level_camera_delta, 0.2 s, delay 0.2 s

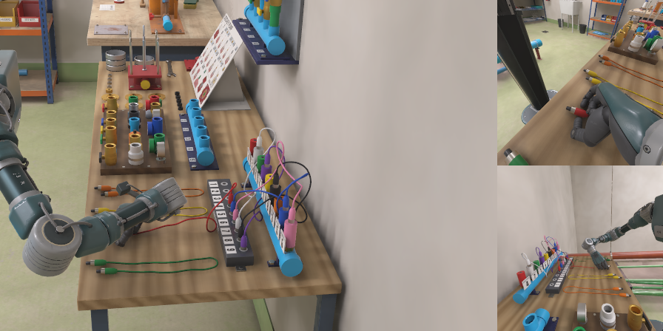R -292 917 1403, -47 86 -20, -38 1 93, 12, tips 17 28 107, 17 66 108, 7 43 74, -10 40 66, -21 39 60. Base. Camera 915, 2 44 90, 100 -5 0

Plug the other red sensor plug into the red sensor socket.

R500500500500500500491t500505500i500492500m500501499r500500500l500500500 B500500500
